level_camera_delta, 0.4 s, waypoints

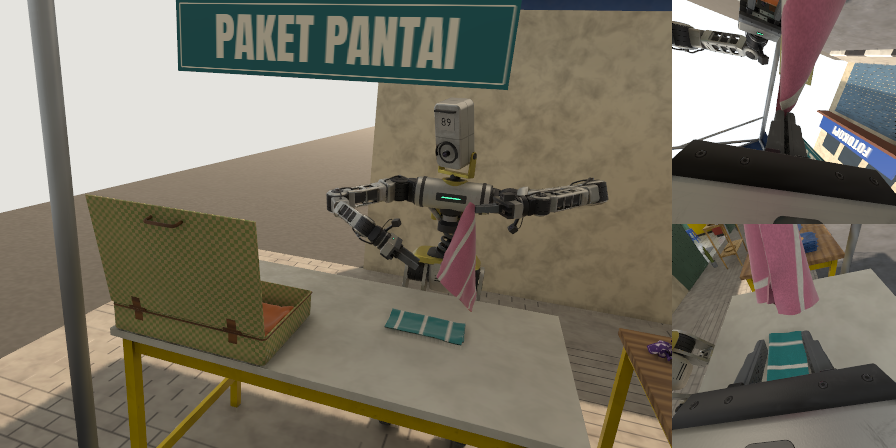R 300 557 1488, 84 50 -21, -24 0 -97, 49. L 471 347 1442, -99 9 -12, 12 0 -99, 3. Base. Camera 808, 2 28 96, 100 -6 0

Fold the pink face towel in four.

L499500492500484500499 B500500500
